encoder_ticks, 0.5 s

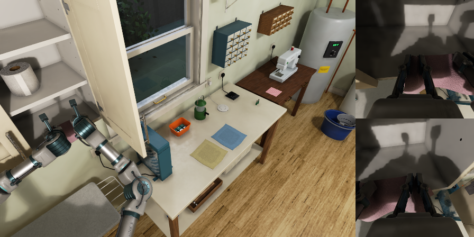R joints 97 30 -52 76 -120 68 20, 707 -163 730, 87 33 -38, 36 -93 1, 8. L joints 121 -13 -91 48 50 -93 -104, 650 -61 729, 86 37 -36, 39 -92 -1, 19. Torso joints 564. Base. Camera -185 -453 1421, 73 -16 -67, -24 -97 -3
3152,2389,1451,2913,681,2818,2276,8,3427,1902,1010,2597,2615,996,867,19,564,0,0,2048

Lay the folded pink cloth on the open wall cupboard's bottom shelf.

3153,2294,1428,2756,658,2739,2223,8,3378,1900,994,2494,2588,1089,815,14,564,0,0,2048
